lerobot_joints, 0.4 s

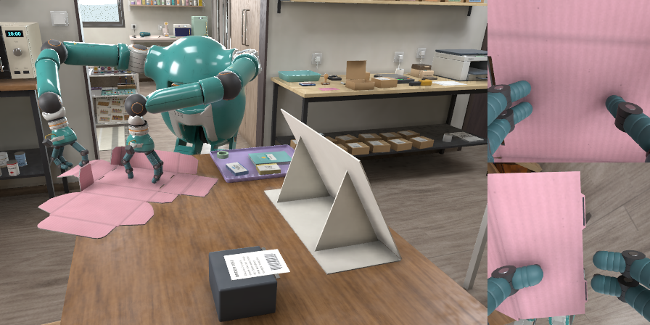R joints 110 78 -103 93 -67 53 -58, 543 -281 3, 3 26 -97, -7 -96 -26, 42, tips 0 -31 130, 12 28 130, -12 27 129. L joints 111 29 -81 65 -91 82 -32, 583 -5 19, 1 1 -100, -5 -100 -1, 73, tips 0 45 145, 12 -45 146, -12 -44 146. Torso joints 372. Base. Camera 1648 544 545, -91 -18 -38, -20 98 2
{"right_j1.pos": 110.5, "right_j2.pos": 78.0, "right_j3.pos": -102.8, "right_j4.pos": 92.6, "right_j5.pos": -66.7, "right_j6.pos": 53.5, "right_j7.pos": -58.0, "right_grip.pos": 33, "right_thumb_x.pos": 0.0, "right_thumb_y.pos": -31.3, "right_thumb_z.pos": 130.2, "right_index_x.pos": 11.5, "right_index_y.pos": 28.5, "right_index_z.pos": 130.1, "right_middle_x.pos": -11.5, "right_middle_y.pos": 26.9, "right_middle_z.pos": 129.4, "left_j1.pos": 111.2, "left_j2.pos": 28.9, "left_j3.pos": -81.0, "left_j4.pos": 65.3, "left_j5.pos": -91.1, "left_j6.pos": 81.9, "left_j7.pos": -32.4, "left_grip.pos": 58, "left_thumb_x.pos": 0.0, "left_thumb_y.pos": 45.3, "left_thumb_z.pos": 145.4, "left_index_x.pos": 11.5, "left_index_y.pos": -44.6, "left_index_z.pos": 146.5, "left_middle_x.pos": -11.5, "left_middle_y.pos": -44.1, "left_middle_z.pos": 146.4, "t1.pos": 372.0, "forward.pos": 0.0, "left.pos": 0.0, "turn_left.pos": 0.0}

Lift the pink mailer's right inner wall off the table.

{"right_j1.pos": 107.1, "right_j2.pos": 78.9, "right_j3.pos": -100.0, "right_j4.pos": 89.9, "right_j5.pos": -60.9, "right_j6.pos": 52.6, "right_j7.pos": -64.8, "right_grip.pos": 33, "right_thumb_x.pos": 0.0, "right_thumb_y.pos": -31.1, "right_thumb_z.pos": 129.7, "right_index_x.pos": 11.5, "right_index_y.pos": 28.9, "right_index_z.pos": 130.1, "right_middle_x.pos": -11.5, "right_middle_y.pos": 28.1, "right_middle_z.pos": 129.7, "left_j1.pos": 110.0, "left_j2.pos": 27.7, "left_j3.pos": -82.0, "left_j4.pos": 64.0, "left_j5.pos": -92.0, "left_j6.pos": 80.8, "left_j7.pos": -32.6, "left_grip.pos": 57, "left_thumb_x.pos": 0.0, "left_thumb_y.pos": 48.2, "left_thumb_z.pos": 146.4, "left_index_x.pos": 11.5, "left_index_y.pos": -43.9, "left_index_z.pos": 146.7, "left_middle_x.pos": -11.5, "left_middle_y.pos": -38.4, "left_middle_z.pos": 147.6, "t1.pos": 371.0, "forward.pos": 0.2, "left.pos": 0.0, "turn_left.pos": 0.0}
